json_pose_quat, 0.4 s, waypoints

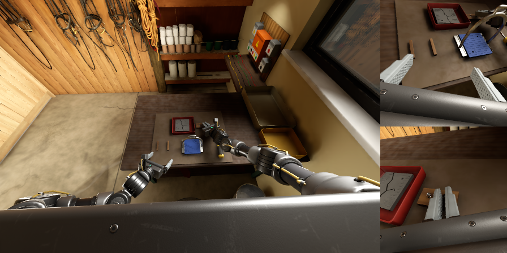R 673 -131 40, 83 33 -45, 37 -93 0, 8. L 399 145 119, 75 -33 -57, -40 -91 0, 110. Base. Head -2 55. Camera 122 -3 818, 57 -2 -82, -4 -100 0
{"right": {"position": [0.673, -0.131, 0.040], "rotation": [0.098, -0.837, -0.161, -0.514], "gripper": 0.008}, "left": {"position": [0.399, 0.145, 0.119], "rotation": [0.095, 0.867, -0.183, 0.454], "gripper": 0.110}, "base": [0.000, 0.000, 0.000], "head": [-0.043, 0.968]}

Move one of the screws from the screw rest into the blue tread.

{"right": {"position": [0.553, -0.200, 0.099], "rotation": [0.102, -0.824, -0.224, -0.510], "gripper": 0.000}, "left": {"position": [0.399, 0.144, 0.119]}}
